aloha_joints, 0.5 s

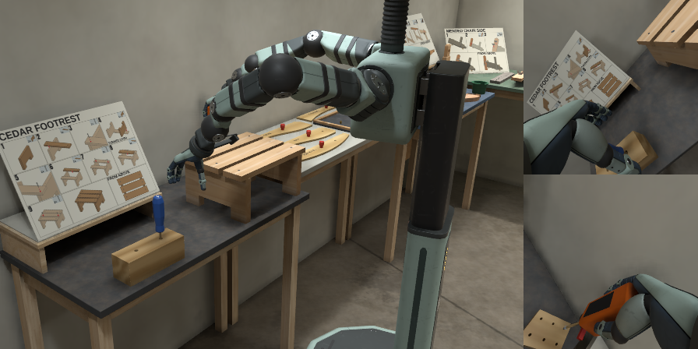R joints 100 18 43 51 29 -4 -37, 723 -222 203, 7 3 -100, 100 -5 7, 36, tips 7 15 104, 20 62 105, 4 64 105, -10 67 102. L joints 139 63 18 113 26 11 -61, 494 342 217, 1 0 -100, -99 17 -1, 80, tips 12 7 104, 18 -85 105, 4 -86 105, -11 -86 102. Torso joints 805. Base. Camera -245 1576 832, 36 -85 -38, -92 -40 2
[2.425, 1.098, 0.310, 1.977, 0.448, 0.186, -1.062, 0.99, 0.012, 0.007, 0.104, 0.018, -0.085, 0.105, 0.004, -0.086, 0.105, -0.011, -0.086, 0.102, 1.744, 0.306, 0.748, 0.896, 0.497, -0.067, -0.638, 0.44, 0.007, 0.015, 0.104, 0.020, 0.062, 0.105, 0.004, 0.064, 0.105, -0.010, 0.067, 0.102, 0.805, 0.000, 0.000, 0.000]

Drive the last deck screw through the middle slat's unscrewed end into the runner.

[2.417, 1.092, 0.314, 1.971, 0.445, 0.183, -1.059, 0.99, 0.012, 0.007, 0.104, 0.018, -0.086, 0.106, 0.004, -0.085, 0.105, -0.011, -0.086, 0.102, 1.723, 0.297, 0.744, 0.871, 0.487, -0.072, -0.640, 0.26, 0.013, 0.054, 0.089, 0.018, 0.040, 0.098, 0.003, 0.052, 0.102, -0.010, 0.061, 0.101, 0.805, 0.000, 0.000, 0.000]
